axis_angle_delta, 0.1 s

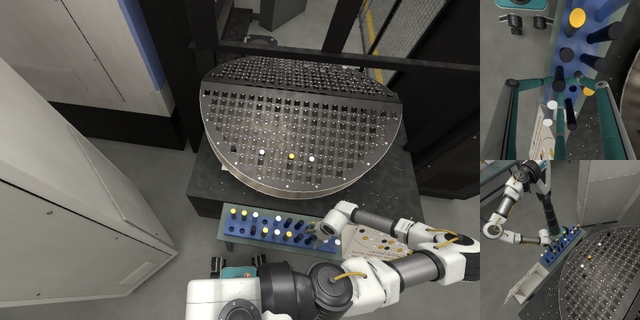R 242 -385 162, -1 -1 -100, 89 -45 0, 21, tips 0 -20 198, 13 9 199, -12 8 199. Base. Camera 41 -16 1366, 48 -1 -88, -4 -100 -1

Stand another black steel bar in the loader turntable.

position: 0.0 0.1 7.0; rotation: 1.00 0.04 0.00 0.6; gripper: 5.5; thumb: 0.0 4.1 -1.9; index: -4.9 -3.0 -3.3; middle: 4.9 -3.1 -3.4
base: 0.0 0.0 0.0
